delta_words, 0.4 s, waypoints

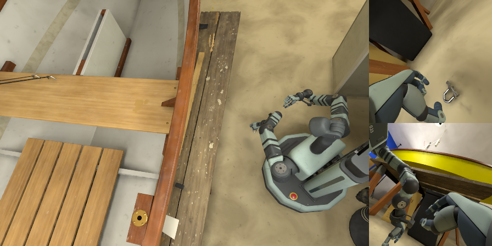R 439 1685 813, -74 42 -52, -54 -84 9, 5, tips 12 27 104, 13 52 105, 6 36 62, -8 33 55. L 228 1849 717, -1 100 -1, 99 1 -17, 30, tips 13 -10 91, 13 -68 91, 5 -36 62, -9 -34 55. Camera 1917, -18 90 40, 98 19 0

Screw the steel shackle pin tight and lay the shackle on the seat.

R down 29 open 1t500500500i500499500m500500500r500500500 L left 3 down 35 near 1 cw 1 close 1t499499500i500500500m500500500r500500499
